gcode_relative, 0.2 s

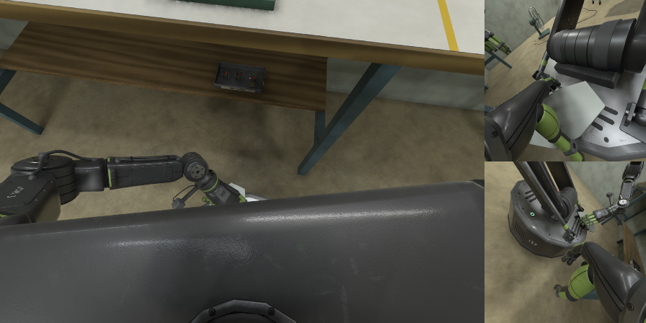R 105 -405 377, 1 -1 -100, 1 100 -1, 52, tips 15 14 124, 24 80 125, 6 81 125, -10 41 67, -21 39 59. L 186 43 293, -13 9 -99, 57 82 0, 96, tips 15 31 112, 21 -124 112, 4 -125 114, -12 -125 110, -29 -121 88. Base. Head -6 69. Camera 75 -7 1024, 36 -3 -93, -10 -100 0

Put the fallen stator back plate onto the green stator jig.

T1 G91 G1 X-0.4 Y-0.4 Z-18.2
